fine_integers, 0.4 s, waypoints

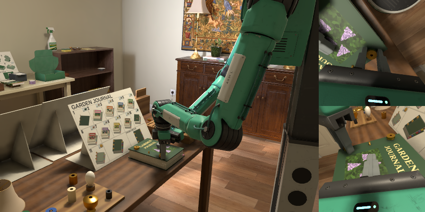R 456 -36 60, 39 87 -31, 91 -41 0, 0. L 416 53 61, -2 -1 -100, -40 92 0, 24. Base. Camera 131 1123 612, 26 -92 -29, -96 -28 3
45633,-3622,5988,-17907,-11528,-12912,0,41571,5301,6087,6430,-30558,36,2396,0,0,0

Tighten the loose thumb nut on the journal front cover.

45343,-3955,4308,-18361,-11742,-12501,6,41875,5314,6012,-7458,-30397,180,1604,6,6,1
